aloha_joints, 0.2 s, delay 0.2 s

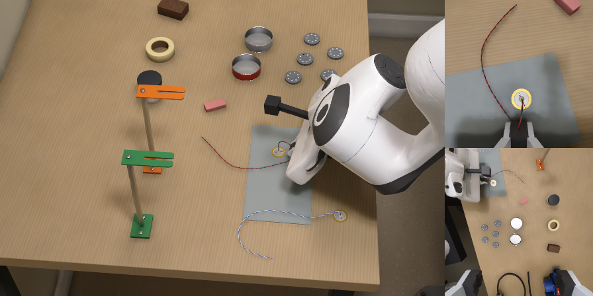R joints -40 -11 40 114 16 72 98, 587 -306 365, 5 15 -99, 97 -23 1, 80. L joints 56 31 -14 121 -66 7 -87, 485 -87 29, 47 -14 -87, -30 -96 0, 0. Camera 580 768 1099, 3 -62 -78, -100 -2 -2
[0.982, 0.535, -0.246, 2.108, -1.155, 0.128, -1.520, 0.00, -0.705, -0.186, 0.704, 1.998, 0.287, 1.250, 1.714, 1.00]

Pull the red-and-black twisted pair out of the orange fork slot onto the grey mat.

[0.982, 0.536, -0.245, 2.107, -1.154, 0.128, -1.521, 0.33, -0.705, -0.186, 0.704, 1.997, 0.287, 1.250, 1.714, 1.00]
